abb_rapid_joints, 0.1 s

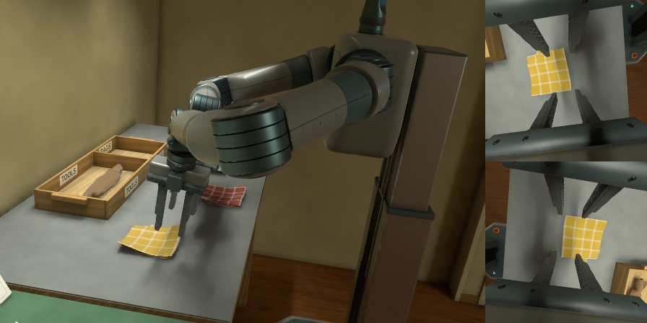R joints 70 -5 -88 98 62 -92 11, 466 197 88, 12 10 -99, 99 -1 12, 46. L joints 81 66 -101 130 70 -71 -23, 466 311 87, 12 -8 -99, -99 0 -12, 45. Torso joints 746. Base. Camera 224 1231 604, 9 -94 -34, -99 -13 10
T_ROB_R: MoveAbsJ [70.2,-5.5,-88.0,97.7,62.5,-92.0,11.1], vmax, fine, tool0;
T_ROB_R: g_MoveTo 45.6;
T_ROB_L: MoveAbsJ [81.3,65.9,-101.1,130.2,69.9,-70.9,-22.8], vmax, fine, tool0;
T_ROB_L: g_MoveTo 45.5;
Set_torso [746.1];
Set_base [0.0,0.0,0.0];

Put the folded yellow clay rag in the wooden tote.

T_ROB_R: MoveAbsJ [69.4,-5.3,-88.5,96.9,62.1,-90.8,9.9], vmax, fine, tool0;
T_ROB_R: g_MoveTo 48.7;
T_ROB_L: MoveAbsJ [80.1,65.6,-101.4,129.6,68.9,-69.3,-22.3], vmax, fine, tool0;
T_ROB_L: g_MoveTo 48.5;
Set_base [0.0,0.1,0.0];
